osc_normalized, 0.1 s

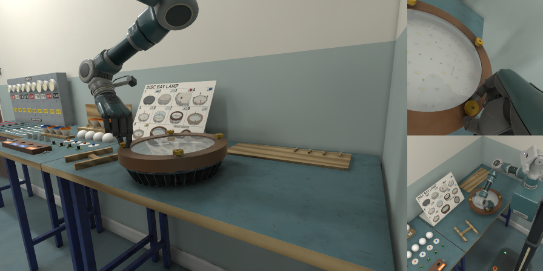R 355 -39 103, 0 0 -100, -29 -96 0, 17, tips 15 24 125, 15 69 126, 7 43 74, -10 41 66, -21 39 59. Base. Camera -85 -577 249, 83 52 -21, 52 -85 -5

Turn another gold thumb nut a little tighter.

[0.000, 0.000, 0.000, 0.000, 0.000, 0.000, 0.78, 0.001, 0.019, 0.000, 0.000, -0.019, 0.000, 0.000, 0.000, 0.000, 0.000, 0.000, 0.000, 0.000, 0.000, 0.000, 0.000, 0.000, 0.000]
